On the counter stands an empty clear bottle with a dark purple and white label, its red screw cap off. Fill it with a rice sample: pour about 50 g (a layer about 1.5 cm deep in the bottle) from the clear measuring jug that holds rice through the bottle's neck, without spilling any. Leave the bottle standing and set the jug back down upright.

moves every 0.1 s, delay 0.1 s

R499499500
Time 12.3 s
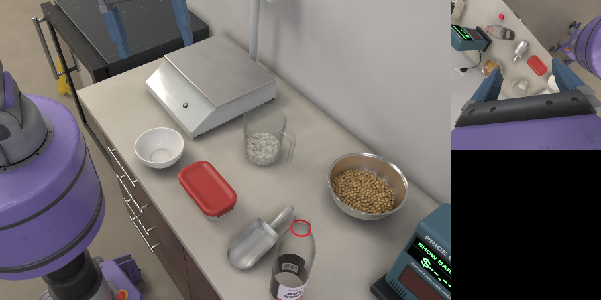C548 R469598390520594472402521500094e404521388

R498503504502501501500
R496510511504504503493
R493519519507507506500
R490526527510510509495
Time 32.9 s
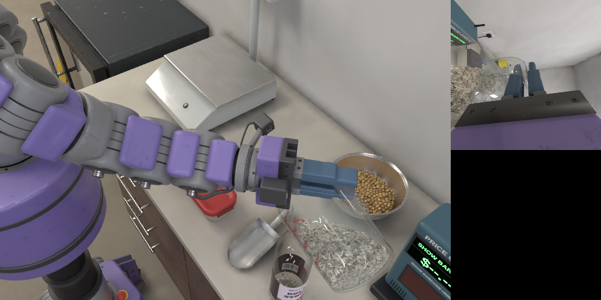C548 R540615337597494476496400507014e435579338

R507498503497500505500
R501497503499500501500
R489495498502500494500
R495497498500500498500
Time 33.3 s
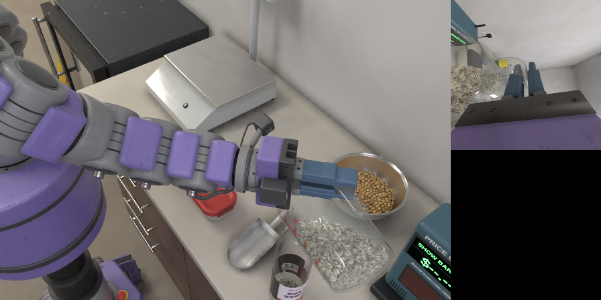C548 R540615337597494476496400507014e435580338

R507498503496500505500
R501497503498500501500
R489496498502500494500
R495498498501500498500
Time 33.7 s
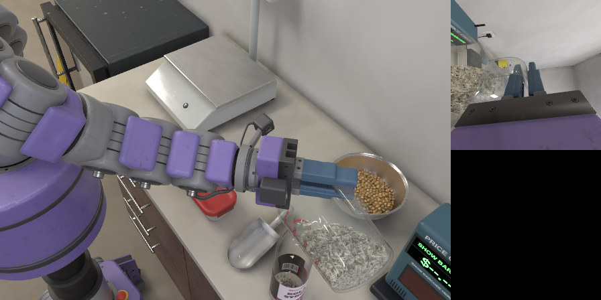C548 R540615337597494476496400507014e435580338

R507498503497500505500
R502497503498500501500
R489496498502500494500
R494498498500500498500
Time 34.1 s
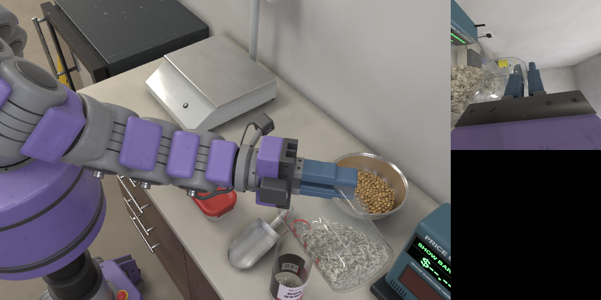C548 R540615337597494476496400507014e435580338

R507498503496500505500
R502497503499500501500
R489496499502500494500
R494498498500500498500
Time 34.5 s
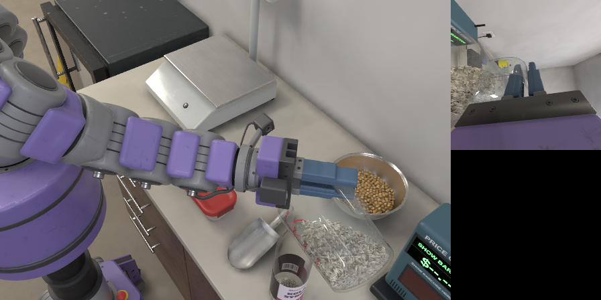C548 R540615337597494476496400507014e435580338

R507498503497500505500
R502496503499500500500e500502500
R489496499502500494500
R494498498500500499500
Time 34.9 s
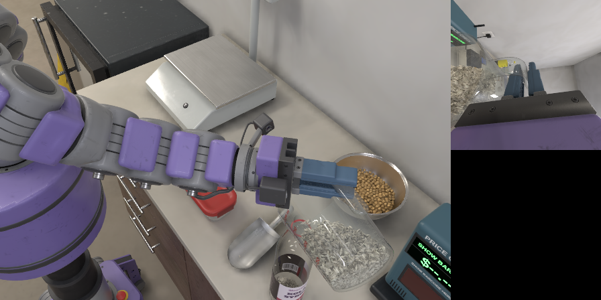C548 R540615337597494476495400507014e434581338

R507497503496500505500
R502497503498500500500
R489498499502500494500
R495498498500500499500
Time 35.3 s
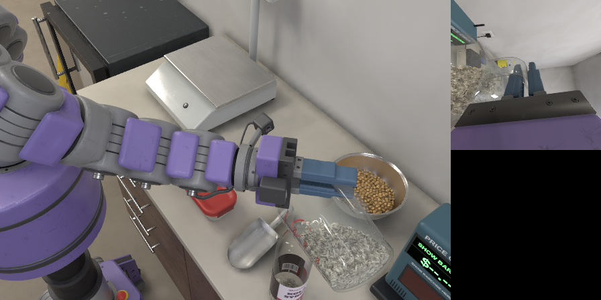C548 R540615337597494477495400508014e434581338

R507497503497500505500
R501497503499500500500
R489498498502500494500
R495498498500500498500
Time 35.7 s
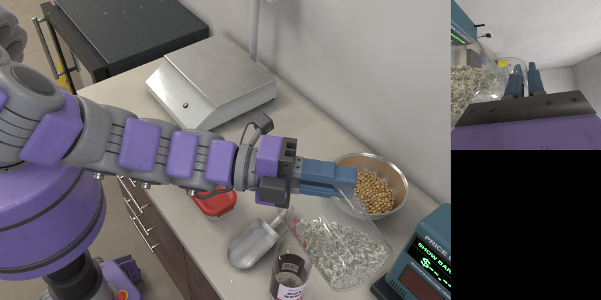C548 R540615337597494476496400508014e434581338

R507497503497500505500
R501496503499500501500
R489496498502500494500
R495499498500500498500
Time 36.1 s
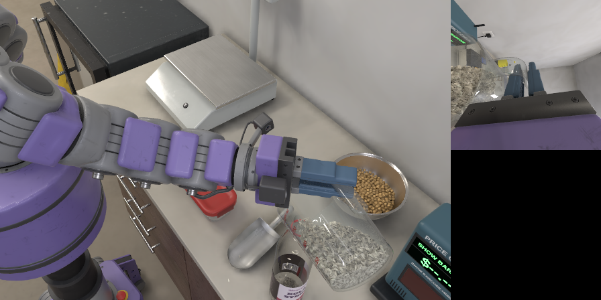C548 R540615337597494476496400508014e434581338

R507498503496500505500
R501496503498500500500
R489496498502500494500
R495499498501500499500
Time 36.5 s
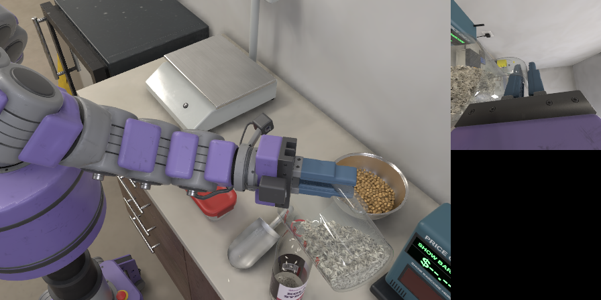C548 R540615337597493477495400508014e434582337

R507498503497500505500
R501497503498500500500
R489497498502500494500
R495498498500500499500
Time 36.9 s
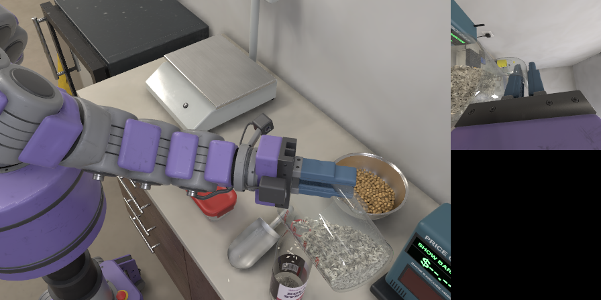C548 R540615337597493477495400508014e434582337

R507497503496500505500
R501496503499500500500e500503499
R488497498503500493500
R490498496501500496500
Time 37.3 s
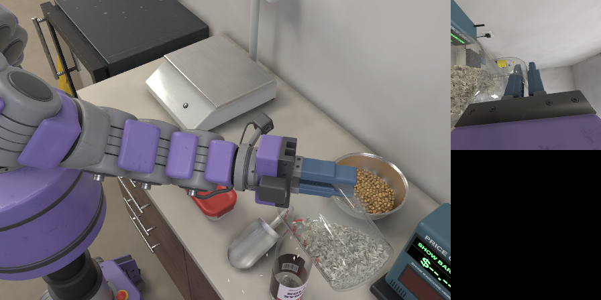C548 R540615337597493476495400508014e433583337

R501497501498500502500
R504497504
hold
R498498500
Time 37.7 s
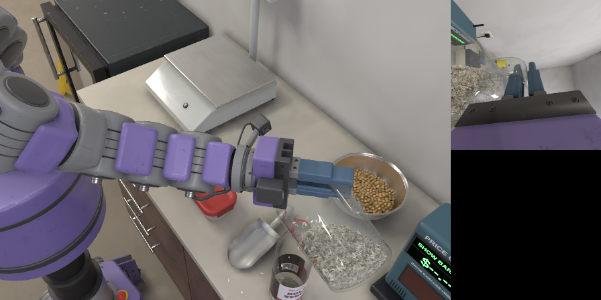C548 R539615337597493477495400509014e433584336

hold
hold
hold
R498497500
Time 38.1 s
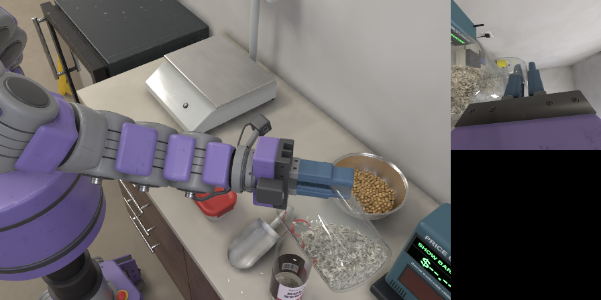C548 R539615337597494477495400508014e433584336

hold
hold
hold
hold
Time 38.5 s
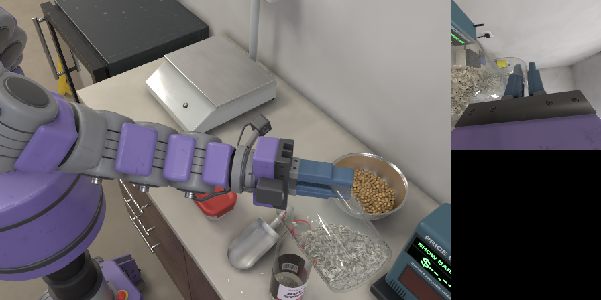C548 R539615337597494477495400508014e433584336

hold
hold
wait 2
R501498503499499501500
R503498504498497502500
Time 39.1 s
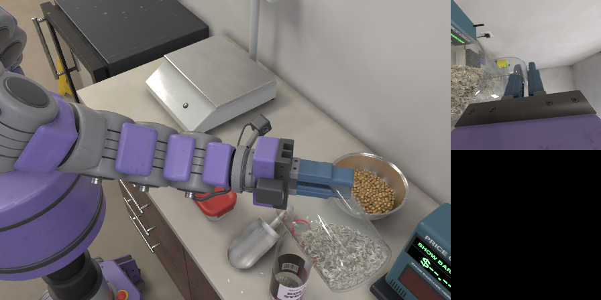C548 R539615337597494477495400508014e433584336

R498497501499500499500
R491497497501504496500
R496498500500501499500
R504497503498497502500
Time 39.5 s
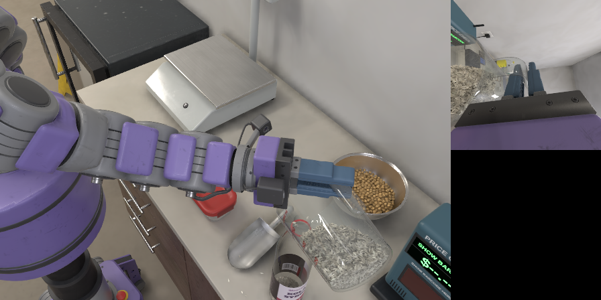C548 R539615337597493476495400508014e433584337

R500496501499499500500
R492498498501503497500
R496498500500501499500
R504497503498497502500
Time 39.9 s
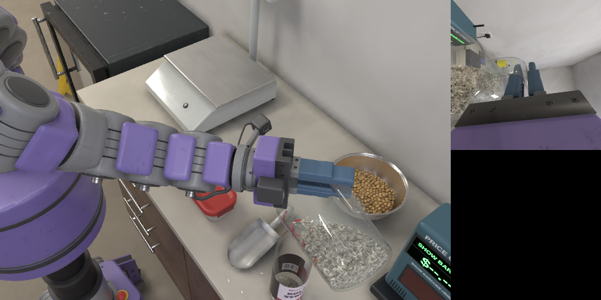C548 R539615337597493476495400508014e433584337

R500496501499499500500
R492498498500503497500
R496498500499501499500
R504497503498497502500
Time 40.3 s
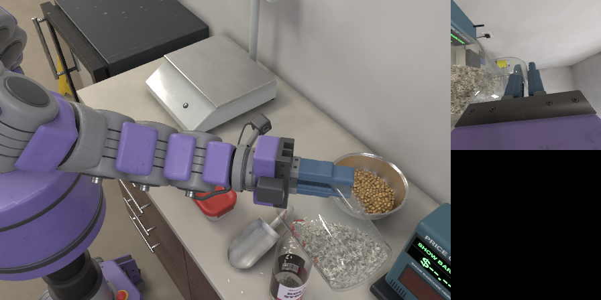C548 R539615337597493476495401509014e433584337

R500496501499499500500
R492498498501503497500
R496498500500501499500
R504497503498497502500
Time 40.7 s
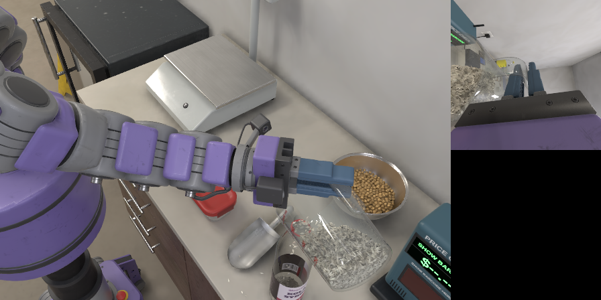C548 R539615337597493476495401509014e433584337

R501497501499499500500
R493498498501503497500
R496498500500501499500
R503497503498497502500
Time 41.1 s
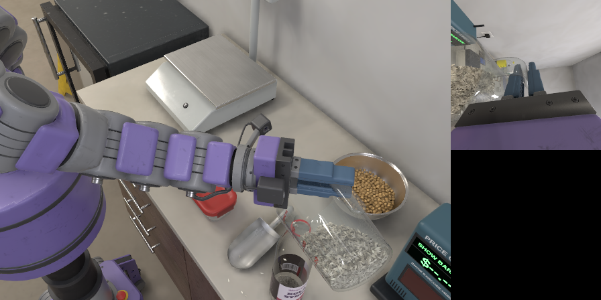C548 R539615337597493476495401509014e433584337

R500497501499499500500
R492497498500503497500
R496497500499501499500
R504497503498497502500
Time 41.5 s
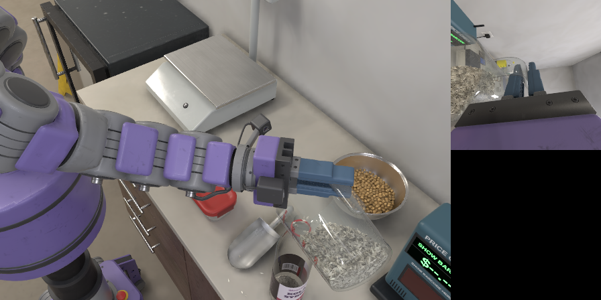C548 R539615338597493476495401509014e433584337

R500497501499499500500
R492498498501503497500
R496498500500501499500
R504497503498497502500
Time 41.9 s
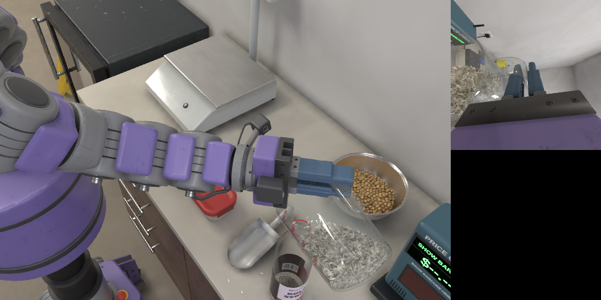C548 R539615338597493476495401509014e432584336

R500497501499499500500
R492498498501503497500
R496498500500501499500
R504497503498497502500
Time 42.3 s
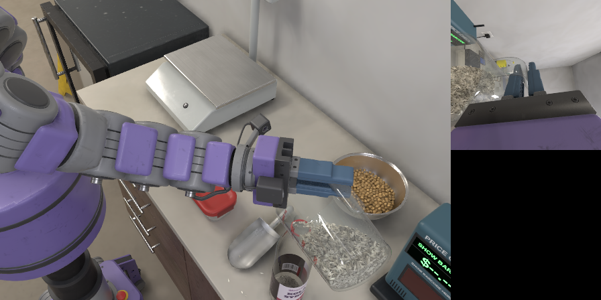C548 R539615338597493476495401509014e432584336

R500496501499499500500
R493497498500503497500
R496498500499501499500
R504498503498497502500
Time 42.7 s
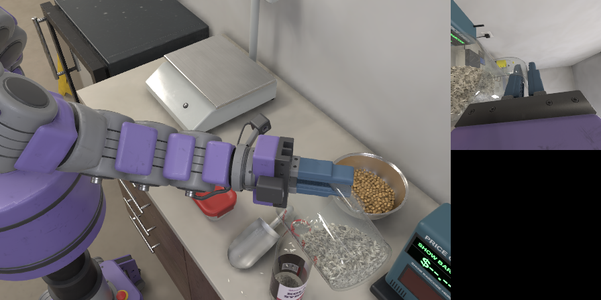C548 R539615338597493476495401509014e432584337

R500497501499499499500
R492497498501503497500
R496498500500501500500
R504496503498497502500
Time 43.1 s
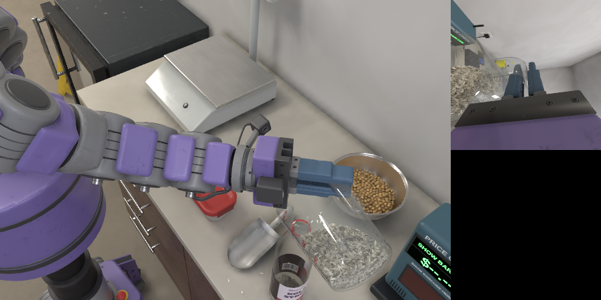C548 R539615338597493476495401509014e432585336

R500497501499499499500
R492498498501503496500
R496498500500501499500
R504497503498497503500
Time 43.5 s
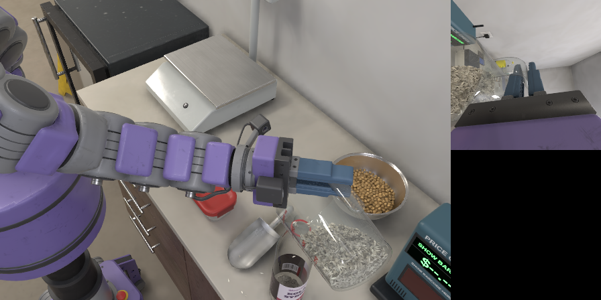C548 R539615338597492476494401509014e432585336

R500496501498499500500
R492497498500503496500
R494498499501502498500
R501497501499499501500
